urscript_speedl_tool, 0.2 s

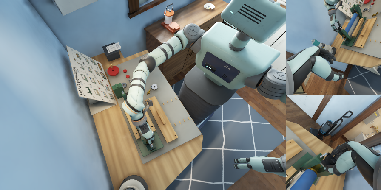R -13 669 122, 0 100 -1, 44 -1 -90, 27, tips 14 19 104, 19 58 105, 3 59 105. L 335 559 0, 0 100 0, 100 0 3, 41, tips 13 -12 105, 18 -66 106, 3 -65 105. Base. Camera 875, -5 89 45, 100 6 0

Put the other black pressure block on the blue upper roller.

speedl(in_tool([0.001, -0.002, 0.029, 0.00, 0.00, 0.00]), a=5) # right
rq_move(216) # right
set_thumb([0.000, 0.000, 0.000]) # right
set_index([0.000, 0.000, 0.000]) # right
set_middle([0.000, 0.000, 0.000]) # right
speedl(in_tool([0.000, 0.000, 0.000, 0.00, 0.00, 0.00]), a=5) # left
rq_move(125) # left
set_thumb([0.000, 0.000, 0.000]) # left
set_index([0.000, 0.000, 0.000]) # left
set_middle([0.000, 0.000, 0.000]) # left
set_base([0.000, 0.000, 0.00])
